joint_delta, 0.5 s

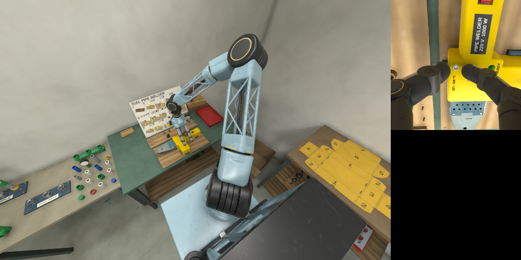R joints 47 51 54 118 -59 48 -138, 609 -57 77, -6 -1 -100, -100 -4 6, 14, tips 0 -20 176, 30 121 160, 0 18 178, -30 124 158. Torso joints 539. Base. Camera 6 164 875, 55 -32 -77, -51 -86 0

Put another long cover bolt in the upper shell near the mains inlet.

R512489517487523520475508t500495500i500503497m500505500r500500500
